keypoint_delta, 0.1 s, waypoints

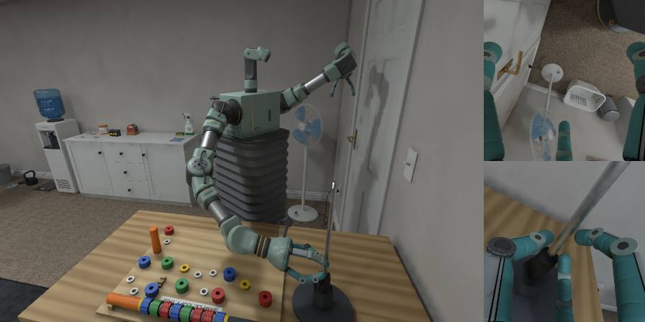R 199 509 518, 94 18 -28, -29 0 -96, 29, tips 0 -23 146, 20 11 146, -19 11 147. L 587 161 1534, 0 100 0, -76 0 -66, 142, tips 0 82 147, 71 -41 147, -71 -41 147. Base. Camera 671, -1 35 94, 100 4 0

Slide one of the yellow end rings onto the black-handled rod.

R486497504501499504498499496t500499501i500500500m501500500 L499500500501500500501500501 B501501500
